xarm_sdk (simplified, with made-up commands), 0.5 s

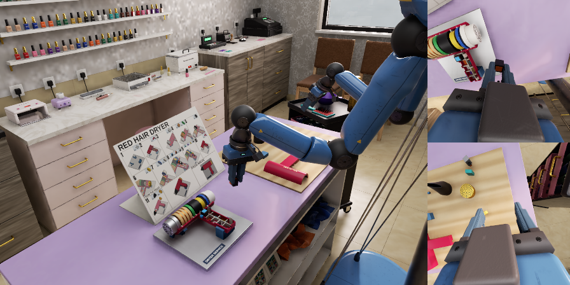R 533 -256 159, 50 -4 -87, -9 -100 0, 68. L 471 451 140, 10 5 -99, -45 -89 -9, 19. Base. Camera -43 1165 730, 57 -68 -46, -78 -63 -4
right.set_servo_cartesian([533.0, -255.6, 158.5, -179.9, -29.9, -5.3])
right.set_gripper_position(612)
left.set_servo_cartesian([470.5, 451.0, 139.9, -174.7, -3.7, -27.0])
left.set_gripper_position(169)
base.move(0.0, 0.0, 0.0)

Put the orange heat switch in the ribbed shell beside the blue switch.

right.set_servo_cartesian([533.0, -255.7, 158.5, -179.8, -29.8, -5.4])
left.set_servo_cartesian([476.8, 566.7, 129.7, -178.6, -1.6, -2.7])
left.set_gripper_position(0)
